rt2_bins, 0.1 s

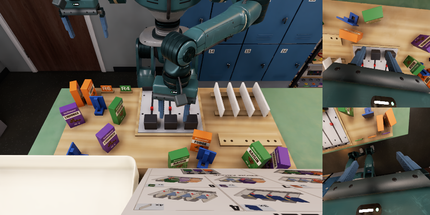R 304 -284 1115, 0 0 -100, 0 -100 0, 110. L 588 6 1010, 10 -2 -99, -17 -99 0, 58. Base. Camera 929 -23 1447, -65 -1 -76, 0 100 -1

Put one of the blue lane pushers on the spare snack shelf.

0 128 128 128 128 128 128 0 141 146 129 126 121 118 121 128 128 128
